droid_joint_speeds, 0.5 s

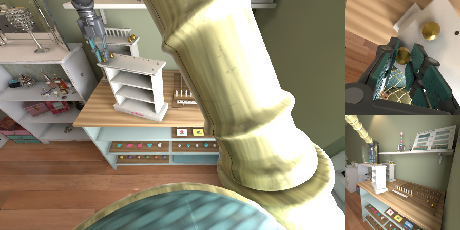R joints 145 -14 7 74 7 -70 25, 843 -5 337, -1 0 -100, -25 -97 0, 21. Torso joints 516. Base. Camera 122 -34 615, 63 -29 -73, -42 -91 0

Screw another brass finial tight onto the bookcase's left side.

[0.00, 0.01, 0.01, 0.00, -0.01, 0.00, 1.66, 0.85, -0.002, 0.000, 0.000, 0.000]
